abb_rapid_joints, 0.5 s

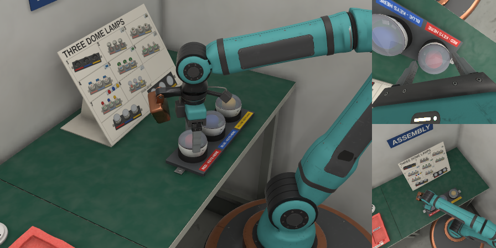R joints -48 -29 133 0 76 -12, 258 214 869, 1 0 -100, -86 50 -1, 87. Camera -503 890 1612, 63 -54 -57, -65 -76 0
MoveAbsJ [-47.6,-29.5,133.3,-0.4,76.0,-12.1], vmax, fine, tool0;
g_MoveTo 86.7;

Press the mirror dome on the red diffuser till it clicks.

MoveAbsJ [-47.1,-29.9,130.5,0.2,79.2,-12.7], vmax, fine, tool0;
